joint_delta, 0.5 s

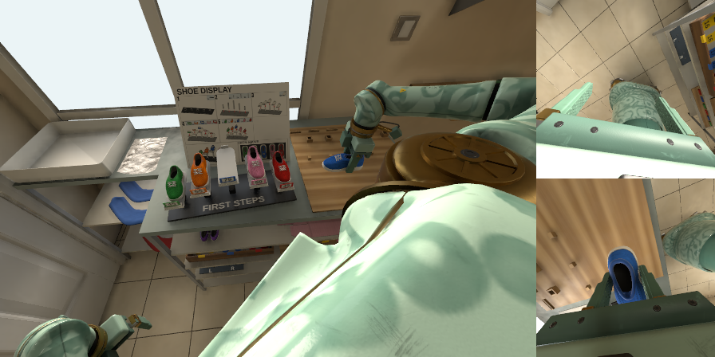R joints 87 118 -103 115 -119 83 114, 204 -572 959, 1 0 -100, -64 77 -1, 46. L joints 7 -3 -11 99 43 -127 56, 376 166 769, 0 0 -100, 0 -100 0, 110. Torso joints 376. Base. Head -50 49. Camera 103 -60 1410, 42 -50 -76, -76 -65 0

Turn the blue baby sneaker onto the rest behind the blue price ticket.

R474350608545476598348490 L500499501501501497500500 T499 B500500500
